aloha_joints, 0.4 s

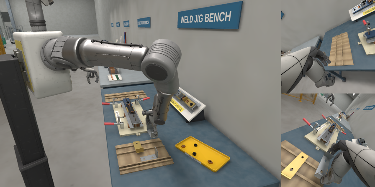R joints 58 81 -113 110 -14 6 69, 451 -319 100, 1 0 -100, 43 90 0, 80, tips 11 3 134, 26 100 135, 7 100 135, -11 47 60. L joints -9 82 -20 122 35 -45 57, 492 499 187, 0 0 -100, -100 -8 0, 50, tips 13 -18 134, 26 -83 136, 7 -84 136, -11 -44 71. Torso joints 913. Base. Camera -137 -964 649, 58 73 -36, 77 -63 -3
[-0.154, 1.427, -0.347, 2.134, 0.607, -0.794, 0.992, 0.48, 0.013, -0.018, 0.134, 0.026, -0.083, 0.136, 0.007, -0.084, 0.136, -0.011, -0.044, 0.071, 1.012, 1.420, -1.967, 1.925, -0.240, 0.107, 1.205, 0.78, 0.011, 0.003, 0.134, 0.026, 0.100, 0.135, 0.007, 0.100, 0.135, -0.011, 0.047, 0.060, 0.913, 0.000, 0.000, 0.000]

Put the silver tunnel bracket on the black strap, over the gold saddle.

[-0.156, 1.427, -0.345, 2.134, 0.607, -0.793, 0.993, 0.48, 0.013, -0.018, 0.134, 0.026, -0.083, 0.136, 0.007, -0.084, 0.136, -0.010, -0.043, 0.071, 1.272, 1.235, -2.148, 2.012, -0.189, -0.081, 1.357, 0.63, 0.015, 0.051, 0.125, 0.024, 0.074, 0.134, 0.006, 0.076, 0.132, -0.011, 0.047, 0.060, 0.913, 0.000, 0.000, 0.000]
